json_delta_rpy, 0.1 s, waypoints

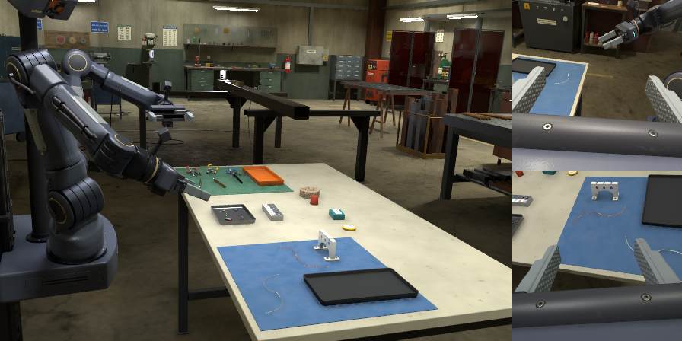R 330 -386 1100, 87 17 -47, 16 -99 -6, 81. L 377 70 1204, -2 -100 -7, -100 2 1, 110. Camera 17 -1517 1442, 37 90 -24, 93 -37 4

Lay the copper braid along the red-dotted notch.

{"right": {"position": {"x": 50.2, "y": -5.6, "z": -25.2}, "rotation": {"roll": -2.1, "pitch": 6.9, "yaw": -0.1}, "grip": 0.68}, "left": {"position": {"x": -0.3, "y": 0.4, "z": -0.3}, "rotation": {"roll": 0.0, "pitch": 0.0, "yaw": -0.1}}}
